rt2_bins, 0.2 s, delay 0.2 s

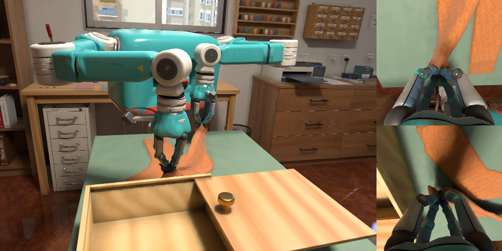R 551 -252 78, 0 0 -100, -38 92 0, 3, tips 0 -7 124, 10 0 124, 0 9 126, -5 0 127. L 333 -23 79, 1 -5 -100, 46 -89 5, 3, tips 0 7 124, 9 0 124, 0 -9 125, -7 0 125. Base. Camera 1033 -509 362, -80 50 -33, 52 85 5

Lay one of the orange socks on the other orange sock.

0 120 108 119 128 128 132 255 128 128 128 128 128 128 128 128 128 128 128 128 117 103 119 121 126 132 255 128 128 128 128 128 128 128 128 128 128 128 128 128 128 128
